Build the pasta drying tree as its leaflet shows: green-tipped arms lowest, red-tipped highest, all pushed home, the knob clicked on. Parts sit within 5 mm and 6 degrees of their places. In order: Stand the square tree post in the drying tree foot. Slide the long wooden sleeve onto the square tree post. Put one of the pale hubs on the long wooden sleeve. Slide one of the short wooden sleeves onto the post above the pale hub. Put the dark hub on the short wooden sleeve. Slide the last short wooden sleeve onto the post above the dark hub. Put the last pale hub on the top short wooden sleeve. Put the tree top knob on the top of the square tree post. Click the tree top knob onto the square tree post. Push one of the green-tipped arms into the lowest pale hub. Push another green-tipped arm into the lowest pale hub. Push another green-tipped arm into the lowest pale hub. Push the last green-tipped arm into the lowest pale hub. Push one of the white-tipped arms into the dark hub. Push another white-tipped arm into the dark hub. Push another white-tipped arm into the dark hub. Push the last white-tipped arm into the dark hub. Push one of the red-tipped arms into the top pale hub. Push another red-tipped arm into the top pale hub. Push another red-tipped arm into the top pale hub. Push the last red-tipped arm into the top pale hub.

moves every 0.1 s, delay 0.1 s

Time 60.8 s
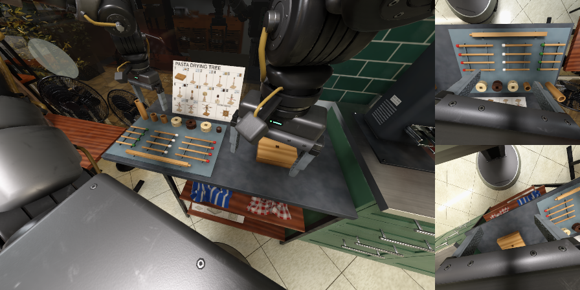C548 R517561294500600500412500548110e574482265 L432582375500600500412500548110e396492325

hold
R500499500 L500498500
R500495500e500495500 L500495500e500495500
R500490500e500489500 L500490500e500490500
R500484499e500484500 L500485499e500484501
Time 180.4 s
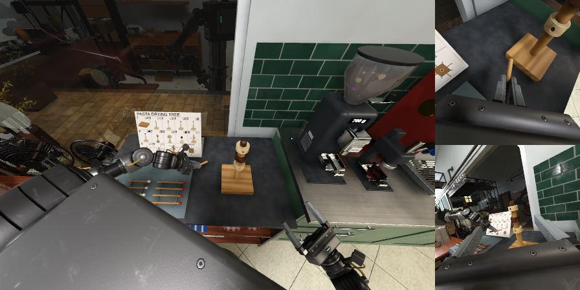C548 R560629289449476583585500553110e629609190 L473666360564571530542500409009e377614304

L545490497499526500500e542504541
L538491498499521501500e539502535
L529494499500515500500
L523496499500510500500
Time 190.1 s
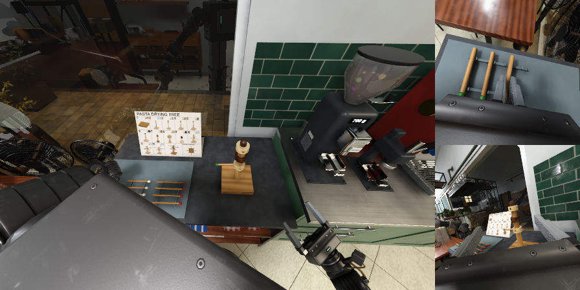C548 R560629289449476583585500553110e629609190 L337694345443582505507499600009e370616276

L541481506506516499500
L553485508508521498500e488486479
L562488509509524497500
L568490509509526496500
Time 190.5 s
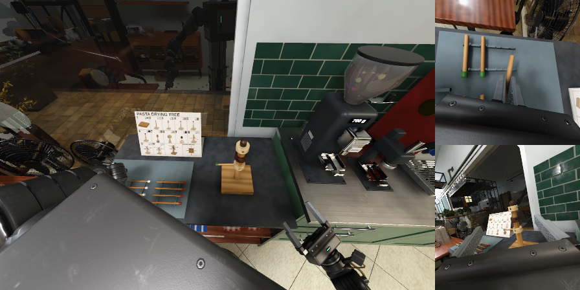C548 R560629289449476582585500553110e629609190 L352687347447581522527491596009e366613268

L569491508508527495500
L570491508508527494500
L569491507508527493500e491483518
L570490506507527493500
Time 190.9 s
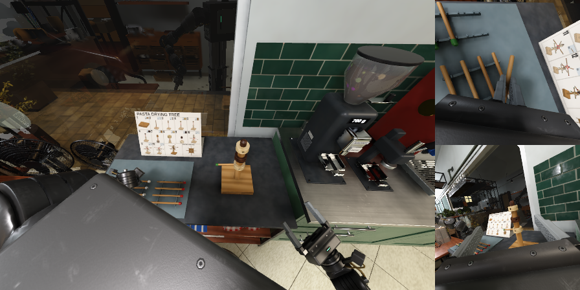C548 R560629289449476583585500553110e629609190 L384683351468580551562476575009e358600272

L570489506507526492500
L571489506506526492500
L570489505505526491500
L571489504505526491500
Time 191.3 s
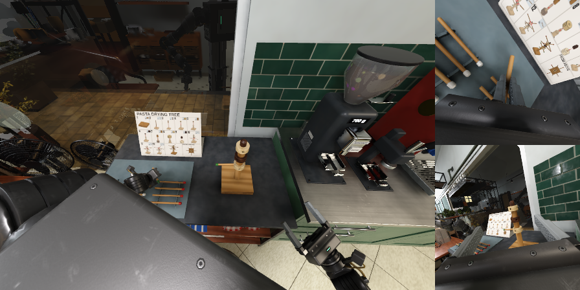C548 R560629289449476583585500553110e629609190 L413678353499576564581463545009e358601276

L570489502504524491500
L569490497503521491500
L568490492502517490500
L567490487501512491500
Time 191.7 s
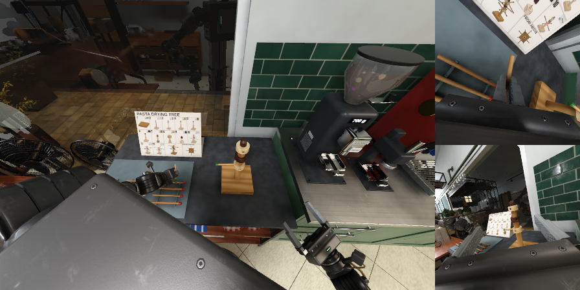C548 R560629289449476583585500553110e629609190 L439674353525572565586453519009e363607280

L566490484501508491500
L565490482501505492500
L565490481501504492500
L564490481501504492500
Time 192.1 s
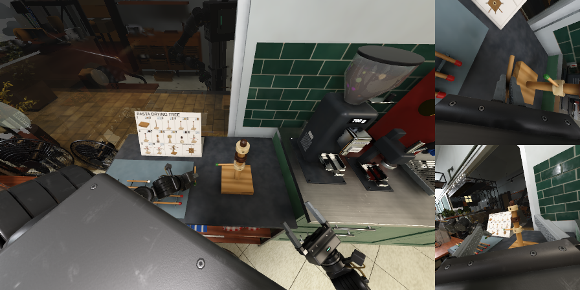C548 R560629289449476583585500553110e629609190 L469670346543566561580441507009e375621278

L564490481501505492500
L563490481500504492500
L562490481500504492500
L558490482500504492500
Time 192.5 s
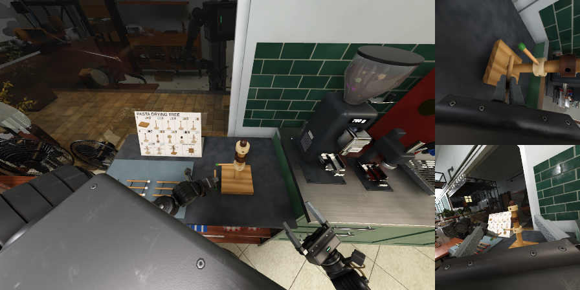C548 R560629289449476583585500553110e629609190 L496666338554560559573432502009e395636270

L554491483500504493500
L545493487500503494500
L537494491500502495500
L526496496500502496500
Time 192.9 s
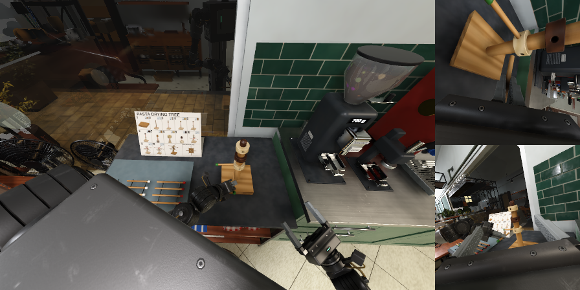C548 R560629289449476583585500553110e628609190 L517662332563555556567425498009e414644265

L516497501
L508498506
L503500508
L500500507
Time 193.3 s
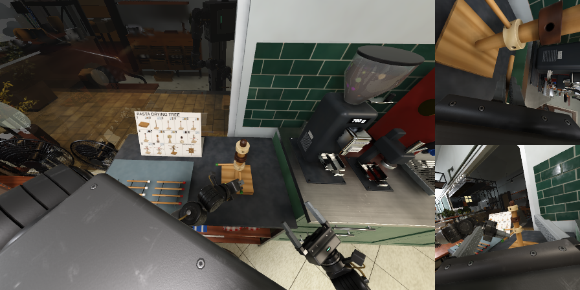C548 R560629289449476583585500553110e629609190 L523661333565553555565424498009e421645266

L499500504
L500500503
L500500502
L500500502
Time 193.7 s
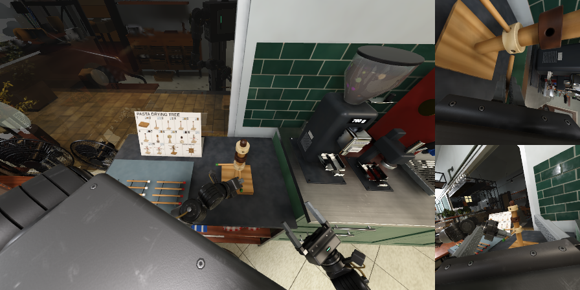C548 R560629289449476583585500553110e629609190 L524661335565553555565424498009e421645268

hold
hold
hold
L500499502
L501499503
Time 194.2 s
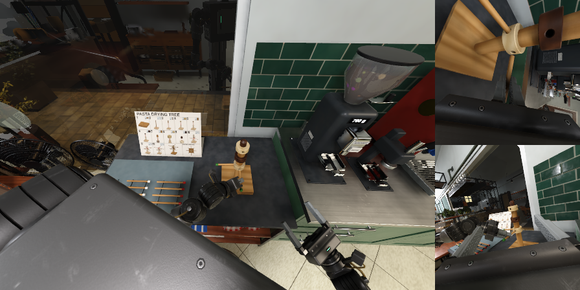C548 R560629289449476583585500553110e629609190 L524661335565553555565424498009e421645269

L501500506
L501500507500499500500
L500500509
L500501509
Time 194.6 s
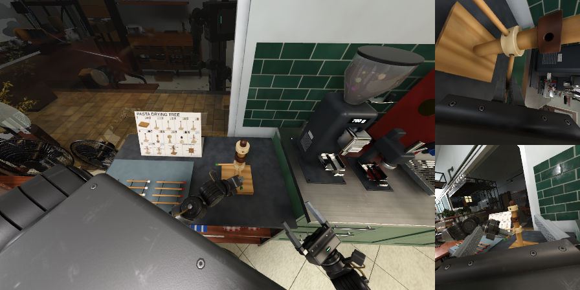C548 R560629289449476583585500553110e629609190 L524661337564553555565424498009e421645271

L500501511
L500500511
L500499507
L500500503
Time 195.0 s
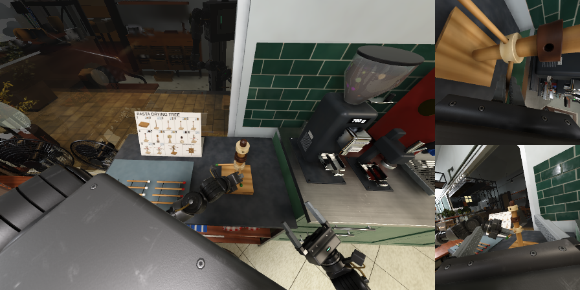C548 R560629289449476583585500553110e629609190 L524661341564553556565424498009e421645275

L500500500
L500500499
L500500498
hold
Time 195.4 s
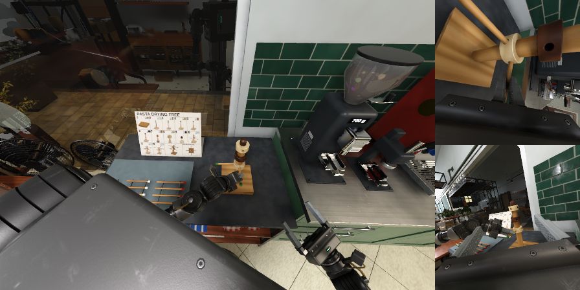C548 R560629289449476583585500553110e629609190 L524661342564553555565424498009e421645275

L500500498
hold
L500499499
hold
